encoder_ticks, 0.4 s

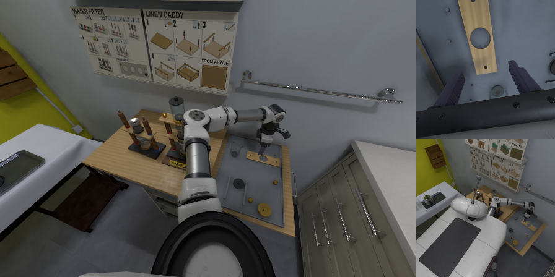R joints -17 91 99 86 88 82 33, 753 -248 80, -1 0 -100, -98 20 1, 77. Torso joints 678. Base. Head 4 47. Camera 249 5 669, 68 5 -73, 7 -100 0
1855,3080,3172,3027,3052,2975,2420,77,678,0,0,2048,2094,2583

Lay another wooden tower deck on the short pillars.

1923,3028,3211,2970,3093,2928,2441,77,678,0,0,2048,2093,2582
